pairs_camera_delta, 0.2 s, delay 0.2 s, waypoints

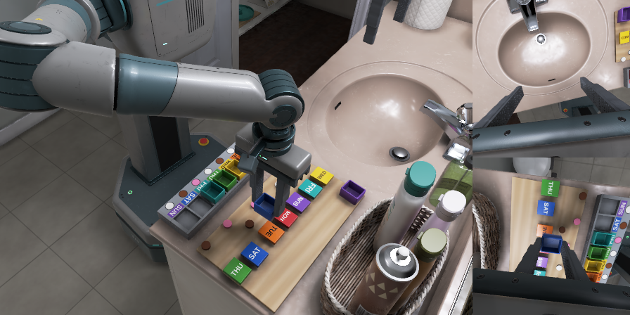R 63 89 771, 1 68 74, -77 -46 44, 43. L 356 -313 934, 0 67 74, -70 53 -48, 128. Camera 726, 0 -67 -74

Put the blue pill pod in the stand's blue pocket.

R: position x=-66 y=-14 z=+15 rotation rx=+0.5 ry=+0.1 rz=+0.7 grip=-6 | L: position x=+0 y=+0 z=+0 rotation rx=+0.0 ry=+0.1 rz=-0.1
